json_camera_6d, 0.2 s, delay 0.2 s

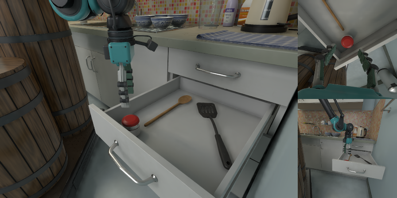R -65 -12 476, 3 87 50, -5 50 -86, 75. Camera 377, -3 -87 -50
{"arm": {"position": [-0.065, -0.012, 0.476], "rotation": [0.998, -0.005, -0.058, -0.048, 0.501, -0.864], "gripper": 0.075}}

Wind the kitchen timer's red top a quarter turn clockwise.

{"arm": {"position": [-0.066, -0.036, 0.462], "rotation": [0.998, -0.005, -0.059, -0.048, 0.501, -0.864], "gripper": 0.075}}
